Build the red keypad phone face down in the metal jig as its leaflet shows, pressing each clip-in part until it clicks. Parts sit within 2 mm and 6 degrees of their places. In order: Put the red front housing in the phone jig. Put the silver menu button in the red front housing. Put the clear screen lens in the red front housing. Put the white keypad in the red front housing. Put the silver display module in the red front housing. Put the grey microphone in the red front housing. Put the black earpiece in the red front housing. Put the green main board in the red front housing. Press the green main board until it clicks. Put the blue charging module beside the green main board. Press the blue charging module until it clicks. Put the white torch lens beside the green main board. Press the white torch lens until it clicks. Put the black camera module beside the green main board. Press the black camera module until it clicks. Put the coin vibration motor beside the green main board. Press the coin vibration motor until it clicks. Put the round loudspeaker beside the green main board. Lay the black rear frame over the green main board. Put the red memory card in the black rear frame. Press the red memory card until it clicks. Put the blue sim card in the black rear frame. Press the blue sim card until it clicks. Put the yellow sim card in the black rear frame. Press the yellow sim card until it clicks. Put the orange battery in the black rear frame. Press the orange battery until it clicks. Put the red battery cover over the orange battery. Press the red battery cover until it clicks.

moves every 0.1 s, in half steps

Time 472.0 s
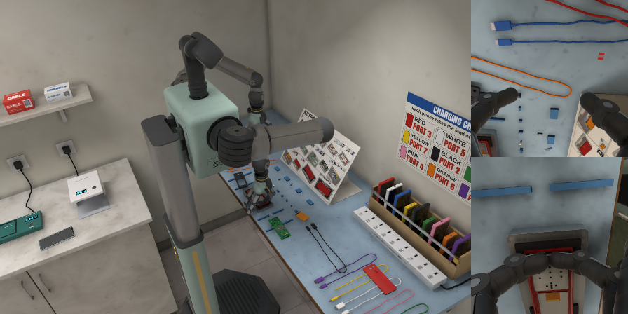C536 R503800562499600500410500457000t500490629i523587641m500507631r477582643e558688531 L505770657500600500590500543064t500541640i523399630m500460641r477397629e444662681

Rt500499500m500501500
hold
Rt500498500m500502500
Rt500496500i500507495m500505500r500510494
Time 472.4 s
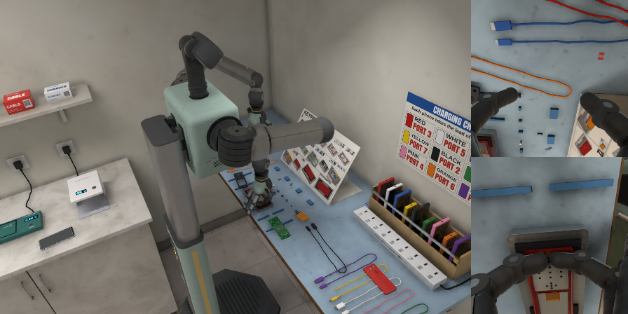C536 R503800562499600500410500457003t500488629i523586642m500509631r477582643e558688531 L505770657500600500590500543064t500541640i523399630m500460641r477397629e444662681

Rt500497500i500512491r500513492
Ri500510493r500513491
R499500497r500512491
Ri500510492r500509493
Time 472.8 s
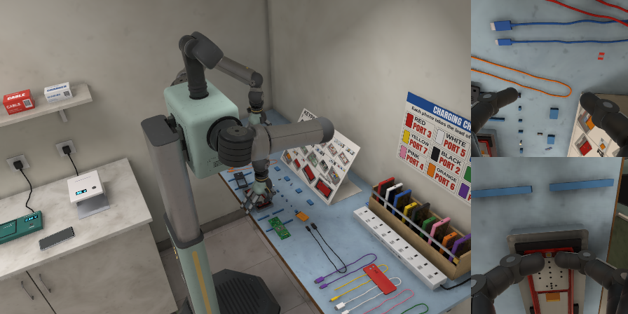C536 R503800562499600500410500457009t500486629i523596635m500513631r477598633e558688531 L505770657500600500590500543064t500541640i523399630m500460641r477397629e444662681

R496494498t500502500m500498499
R491482500t500504498i500505496m500494496r500501499
R491478500499500497500t500501500i500503497m500499499r500501499
Rt500503498i500501499m500495497r500499501
